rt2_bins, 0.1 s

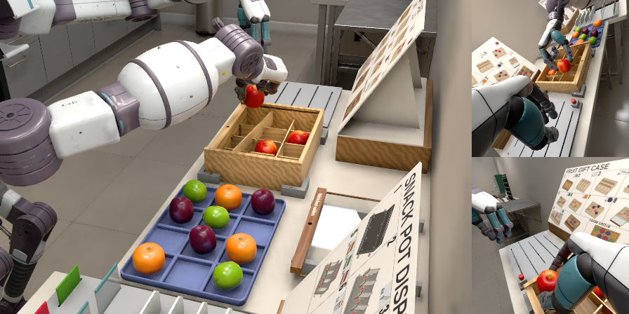R 817 209 932, -40 43 -81, 75 67 -1, 26, tips 21 26 153, 22 89 154, 9 55 78. L 745 436 960, 0 0 -100, -71 71 0, 16, tips 22 -40 153, 34 -76 155, 9 -76 154. Base. Camera 1154 -966 1459, -27 82 -50, 95 31 -1

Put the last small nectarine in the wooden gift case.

0 128 130 128 128 128 128 232 128 128 128 128 128 128 128 128 128 128 128 128 128 128 128 222 128 128 128 128 128 128 128 128 128 128 128 128
